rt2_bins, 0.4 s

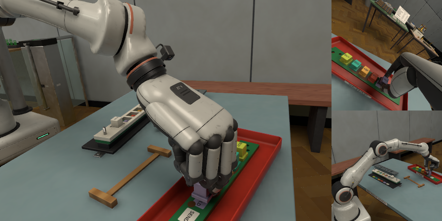R 880 48 909, 0 0 -100, 100 0 0, 8, tips 21 45 176, 22 87 178, 9 62 101, -14 57 90, -30 56 81. Base. Camera 1041 -253 1182, -56 74 -37, 82 57 -9

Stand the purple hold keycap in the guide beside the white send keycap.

0 93 145 171 128 127 134 255 128 129 128 128 127 128 128 128 124 128 129 123 128 129 125 128 128 128
